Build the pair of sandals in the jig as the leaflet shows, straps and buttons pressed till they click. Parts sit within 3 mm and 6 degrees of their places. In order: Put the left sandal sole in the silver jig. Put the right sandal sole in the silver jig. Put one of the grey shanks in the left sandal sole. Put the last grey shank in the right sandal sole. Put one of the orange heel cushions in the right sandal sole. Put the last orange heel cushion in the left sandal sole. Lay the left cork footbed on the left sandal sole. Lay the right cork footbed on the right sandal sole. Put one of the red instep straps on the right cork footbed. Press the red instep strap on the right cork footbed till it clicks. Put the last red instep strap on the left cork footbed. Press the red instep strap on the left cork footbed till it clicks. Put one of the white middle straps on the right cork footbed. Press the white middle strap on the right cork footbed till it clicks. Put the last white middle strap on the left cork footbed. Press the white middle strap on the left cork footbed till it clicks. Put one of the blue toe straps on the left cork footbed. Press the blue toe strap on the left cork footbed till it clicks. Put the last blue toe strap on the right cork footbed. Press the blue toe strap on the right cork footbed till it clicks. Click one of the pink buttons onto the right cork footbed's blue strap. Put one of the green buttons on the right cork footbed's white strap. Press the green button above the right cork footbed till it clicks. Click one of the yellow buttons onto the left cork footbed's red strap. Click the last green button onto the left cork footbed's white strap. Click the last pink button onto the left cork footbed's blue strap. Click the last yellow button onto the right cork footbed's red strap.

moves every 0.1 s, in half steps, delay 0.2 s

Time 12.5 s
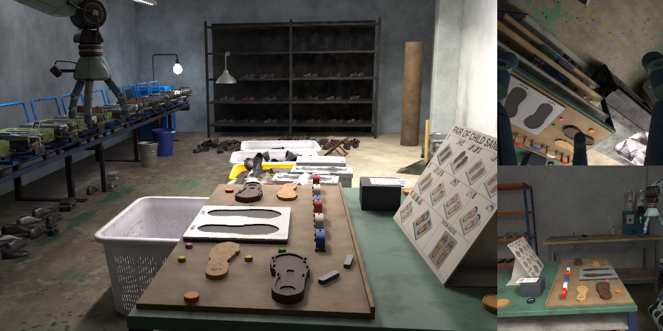C512 R400536574500600500494500600142t500418647i571541647m429541647e333451523

hold
B503501498
B512505494
B524511489
B536516483
B546519479
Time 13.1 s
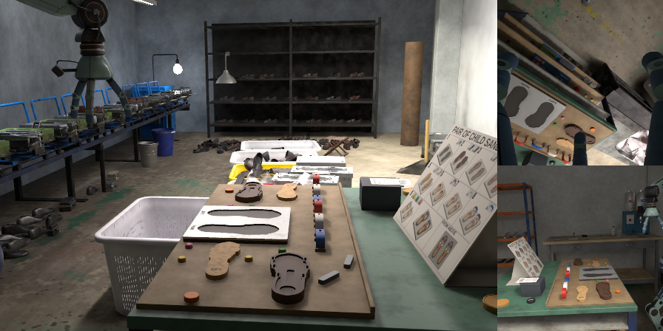C512 R403535574500600500495500600142t500418647i571541647m429541647e335451524

B553521476
B557523474
B559524472
B557523473
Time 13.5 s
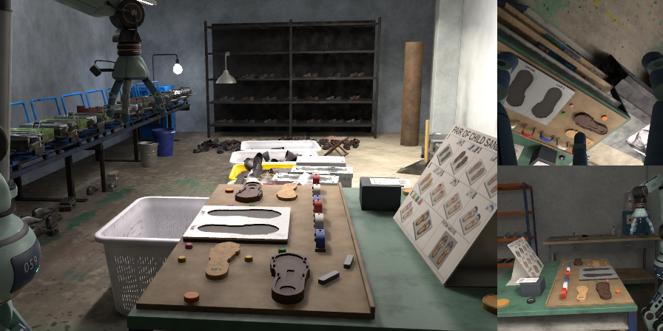C512 R427535579500600500501500600142t500418647i571541647m429541647e353451533

B552521475
B546519478
B537516482
B526511488
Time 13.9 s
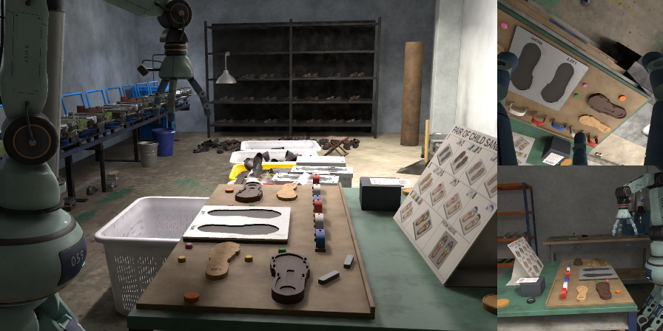C512 R455536583499600500509500600142t500418647i571541647m429541647e378451542

B514506493
hold
hold
hold
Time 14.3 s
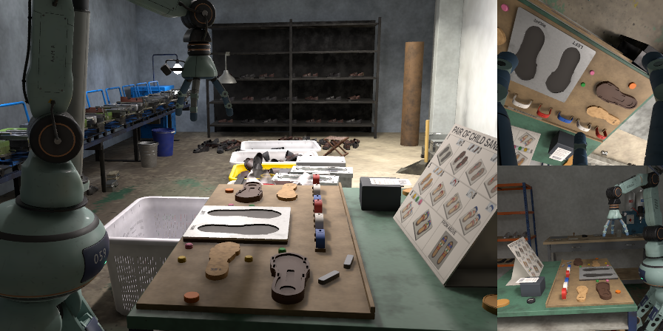C512 R467536584499600500513500599142t500418647i571541647m429541647e391451546

hold
hold
hold
hold
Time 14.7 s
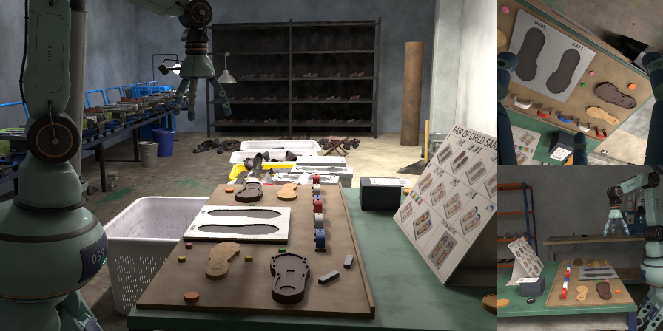C512 R466536583500600500513500599142t500418647i571541647m429541647e390451546

hold
R502488501e500490500
R503472499e499472502
R503462499e499458502
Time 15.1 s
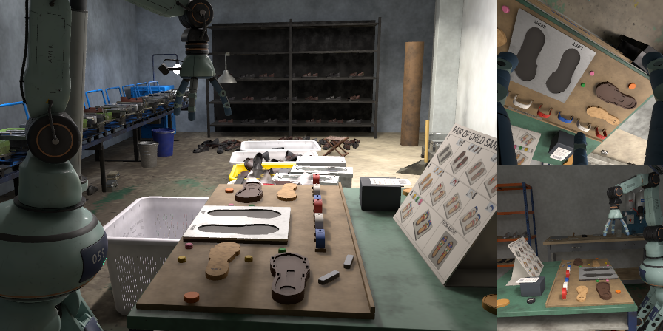C512 R466535583500600500513500599142t500418647i571541647m429541647e390451546

R503470499500500500500e501460503
R500486500e501474503
hold
R495502502
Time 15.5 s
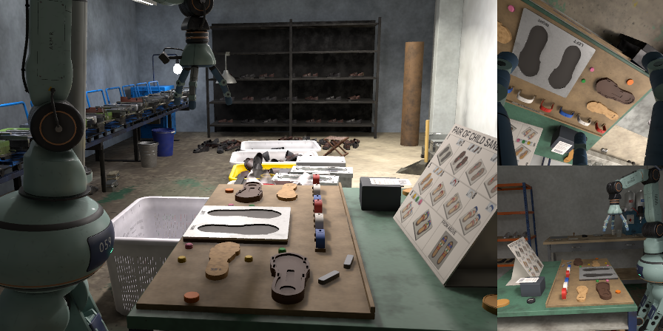C512 R467528583500600500513500599142t500418647i571541647m429541647e390444546

hold
R500498500500500500500
hold
hold
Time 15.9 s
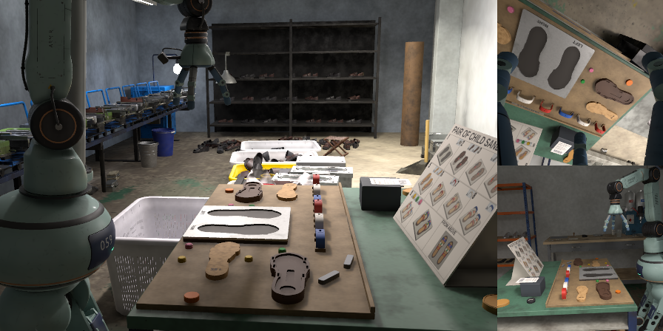C512 R466528584500600500513500599142t500418647i571541647m429541647e390442546

hold
hold
hold
hold
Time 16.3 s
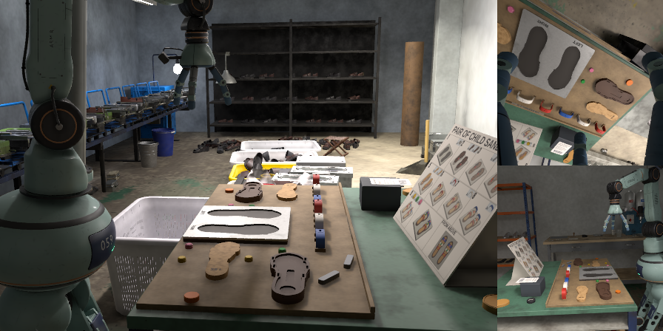C512 R466528583500600500513500599142t500418647i571541647m429541647e390442547

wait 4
R507512512t500512500i490494500m510494500
R520528528
R539550552t500511499i491495499m509495499
R557568575500502500500t500507499i491495499m509495499
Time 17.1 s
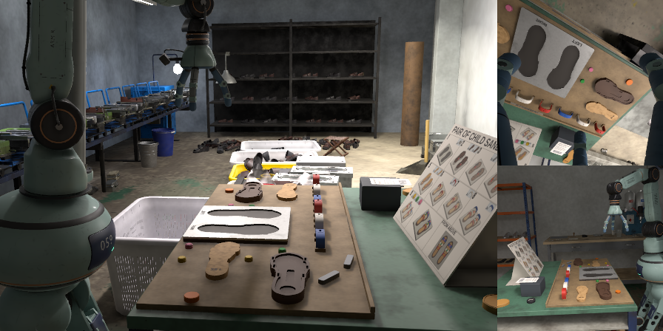C512 R467530585500600500513500599134t500425647i565538647m435538647e392442547

R569578591t500506500i490495500m510495500
R575582601503502499500t500505500i496498500m504498500
R574582603t500506500i495497500m505497500
R572580598501502498500t500503500i499499500m501499500
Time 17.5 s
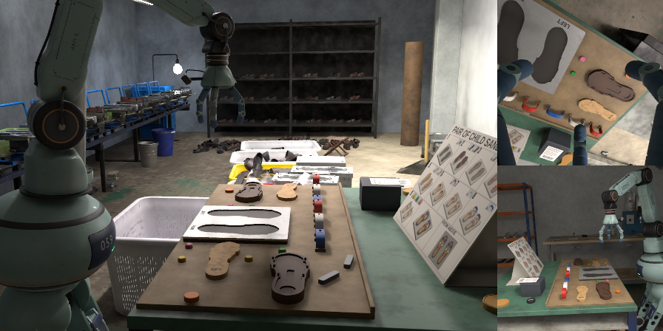C512 R480545602499600499514501599110t500435647i554531647m446531647e409446558

R564582587501502498500t500503501i487493500m513493500
R551582569502502496500t500501500i498499500m502499500
R531580542t500503500i496497500m504497500
R515580520i504502500m496502500
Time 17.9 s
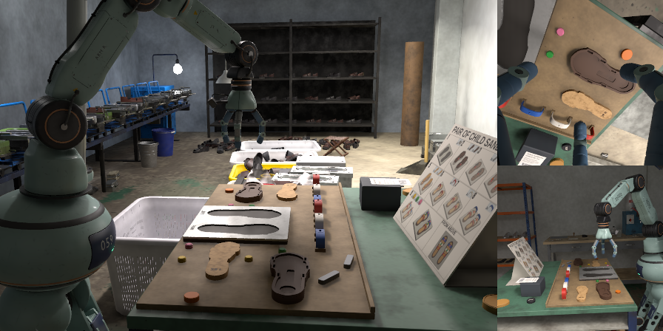C512 R494563621499600499515501599097t500440647i547527647m453527647e430459575

R505580507
R502580501i503502500m497502500
R500578500
R500574500
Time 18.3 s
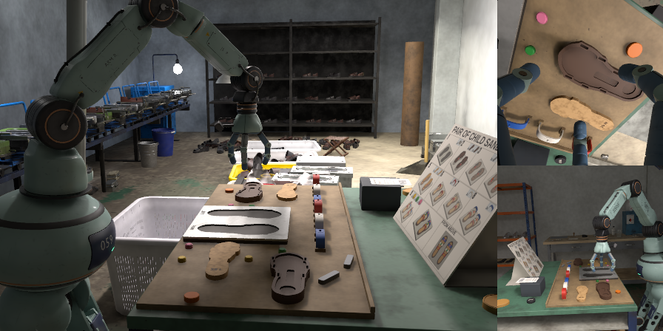C512 R498581625500600499515501599098t500442647i549528647m451528647e439468582

R500558500
R500536500
R500516500
hold
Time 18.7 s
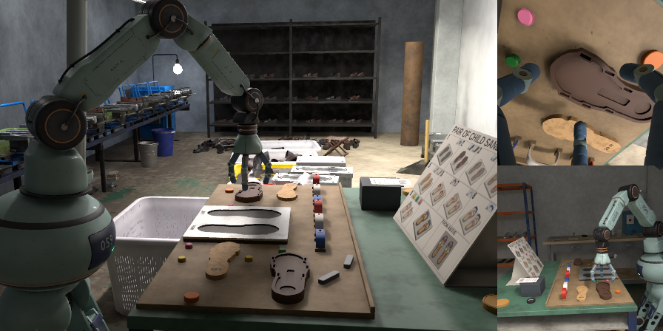C512 R498595625500600499515501599099t500442647i550529647m450529647e444475586

hold
R500500500
R500502500
R502514501
R503524499502500501500
R503530499
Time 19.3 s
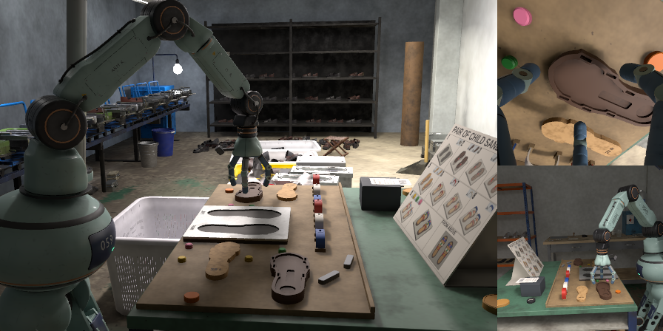C512 R498596625500600500515500599099t500442647i550529647m450529647e445476586

R500528500
R500518500
hold
hold
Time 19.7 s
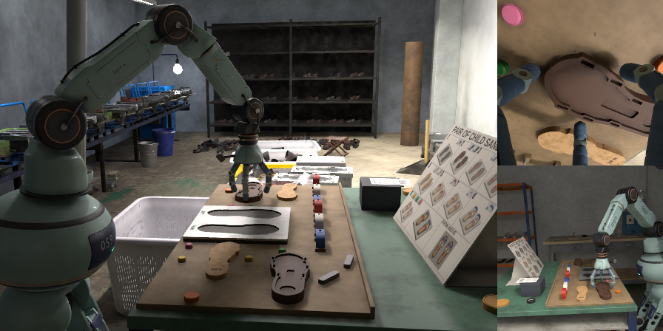C512 R498602625500600500516500599099t500442647i550529647m450529647e447479587

hold
Rt500513500i490494500m510494500
hold
Ri490494500m510494500
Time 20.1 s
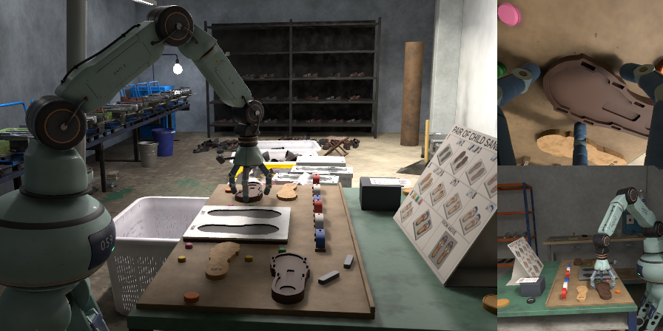C512 R498603625500600501515500599099t500442647i550529647m450529647e448479588

Rt500498500i497498500m503498500
Rt500504499i489494499m510494499
Rt500511498i482490497m518490497
Rt500513498i481490497m519490497
hold
Rm518492497
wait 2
R500484500
R500466500
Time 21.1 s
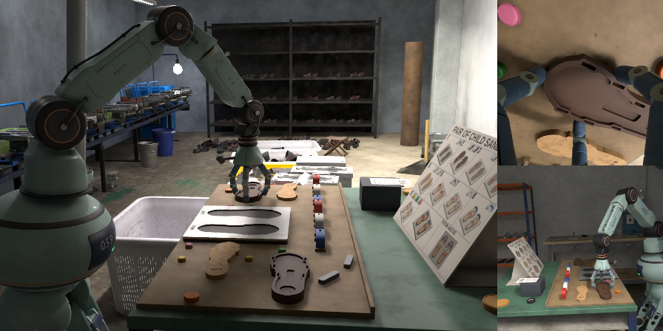C512 R498603625500600500515500599085t500450646i544525647m456524647e448479588

R499442502
R498428499
R501432494500496500500
R503448486500488500500
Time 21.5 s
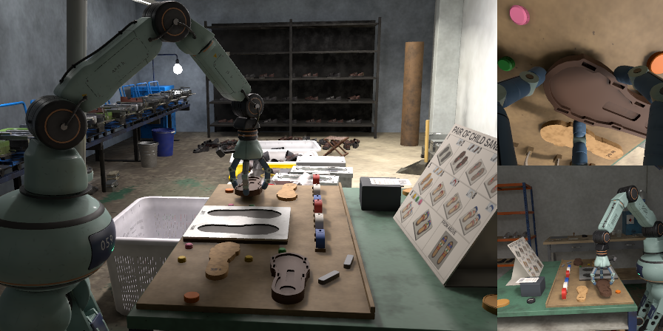C512 R498596625500600500515500599085t500450646i544525647m456524647e445476586

R509470469500470500500
R512490448500452500500
R517500428499434502500
R520500418498424499500
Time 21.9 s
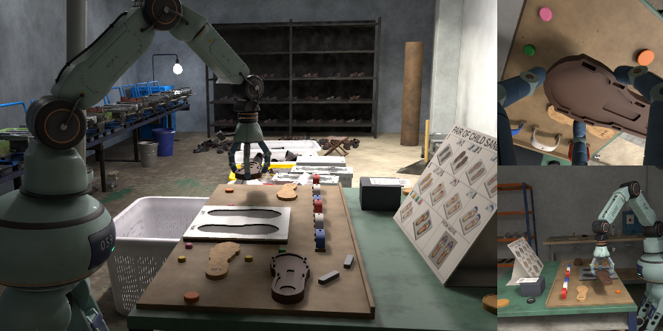C512 R499584622500600501504499600085t500450646i544525647m456524647e441469581

R520500414498420499500
R518500413500418500500t500511499i481490497m519493497
R520498414500418500500
R520500414498418499500
